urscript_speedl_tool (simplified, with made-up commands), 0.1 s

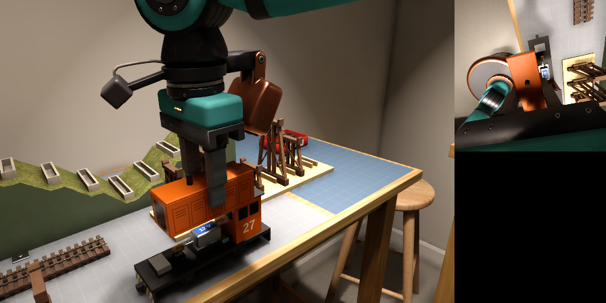R -38 189 357, 0 100 1, -59 0 80, 42. Camera 341, -2 37 93, 100 5 0

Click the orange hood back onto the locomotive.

speedl(in_tool([0.007, -0.001, 0.039, 0.00, 0.00, 0.00]), a=5)
rq_move(175)
